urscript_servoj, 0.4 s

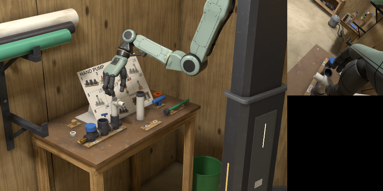R joints -22 13 94 36 -98 -72, 466 291 997, 1 -1 -100, -23 97 -1, 48, tips 20 22 149, 31 89 150, 8 89 150, -14 48 79. Torso joints 835. Base. Camera -1163 1301 1801, 75 -53 -40, -58 -81 0
servoj([-0.3912, 0.2273, 1.6488, 0.6326, -1.7159, -1.2643])
rq_move(149)
set_thumb([0.020, 0.022, 0.149])
set_index([0.031, 0.089, 0.150])
set_middle([0.008, 0.089, 0.150])
set_ring([-0.014, 0.048, 0.079])
set_torso([0.835])
set_base([0.000, 0.000, 0.0000])

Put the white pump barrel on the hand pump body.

servoj([-0.3690, 0.2247, 1.6697, 0.6293, -1.7362, -1.2682])
rq_move(142)
set_thumb([0.020, 0.020, 0.149])
set_index([0.031, 0.091, 0.150])
set_middle([0.008, 0.091, 0.150])
set_base([0.000, 0.000, 0.0001])
